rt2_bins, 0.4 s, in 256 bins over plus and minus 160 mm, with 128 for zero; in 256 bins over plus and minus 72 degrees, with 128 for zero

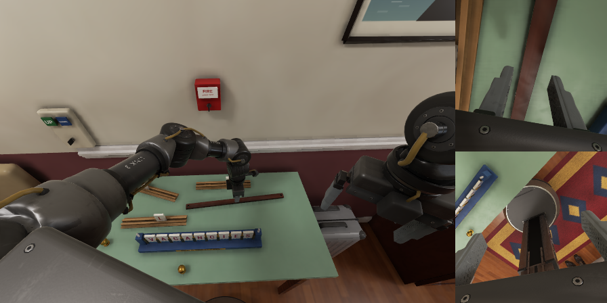R 362 -151 494, 0 0 -100, -18 -98 0, 110. L 577 146 62, 0 0 -100, -89 -45 1, 41. Head 20 45. Camera 146 29 813, 66 24 -71, 34 -94 0

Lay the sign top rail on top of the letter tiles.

0 128 128 128 128 128 128 0 128 128 113 128 128 128 160 128 128
